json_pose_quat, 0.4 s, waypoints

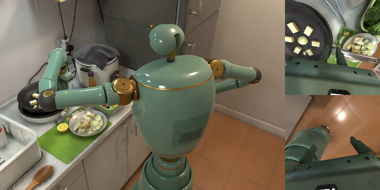R 182 -321 711, 0 0 -100, 0 -100 0, 110. L 399 466 1018, 0 1 -100, -79 -61 -1, 23. Base. Camera -798 551 1869, 71 -33 -61, -41 -91 1
{"right": {"position": [0.182, -0.321, 0.711], "rotation": [0.000, 1.000, 0.000, 0.000], "gripper": 0.110}, "left": {"position": [0.399, 0.466, 1.018], "rotation": [0.006, -0.896, 0.443, 0.001], "gripper": 0.023}, "base": [0.000, 0.000, 0.000]}

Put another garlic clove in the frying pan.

{"left": {"position": [0.392, 0.319, 1.027], "rotation": [-0.002, -0.887, 0.462, 0.002]}}
